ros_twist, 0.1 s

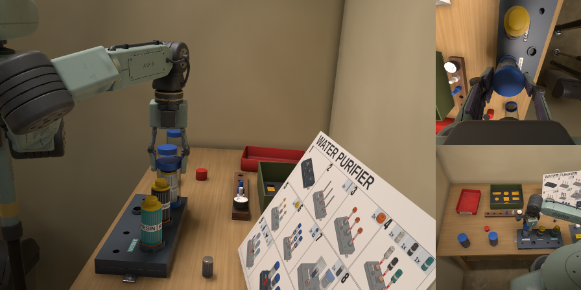R 515 -39 140, 0 0 -100, -99 14 0, 56. Base. Camera 437 -935 459, 20 94 -29, 98 -20 4

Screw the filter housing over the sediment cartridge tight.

twist: {linear: {x: 0.002, y: 0.003, z: 0.000}, angular: {x: 0.00, y: 0.00, z: -0.03}}
gripper: {position: 0.068}
cmd_vel: {linear: {x: 0.000, y: 0.000}, angular: {z: 0.00}}
